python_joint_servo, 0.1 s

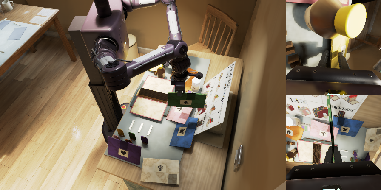R joints 136 56 -130 110 -82 23 -42, 449 -301 287, 0 1 -100, -2 -100 -1, 5. L joints 98 7 -137 93 -68 32 -128, 332 147 59, -49 31 -82, -75 33 57, 29. Torso joints 823. Base. Camera 431 -1002 1185, -15 60 -79, 99 11 -10
right.servo_j([2.382, 0.975, -2.273, 1.919, -1.423, 0.399, -0.733])
right.gripper.move(0.005)
left.servo_j([1.711, 0.119, -2.386, 1.626, -1.191, 0.566, -2.237])
left.gripper.move(0.029)
torso.move(0.823)
base.move(0.000, 0.000, 0.000)

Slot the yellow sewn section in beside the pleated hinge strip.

right.gripper.move(0.000)
left.servo_j([1.712, 0.125, -2.384, 1.633, -1.185, 0.560, -2.235])
left.gripper.move(0.000)
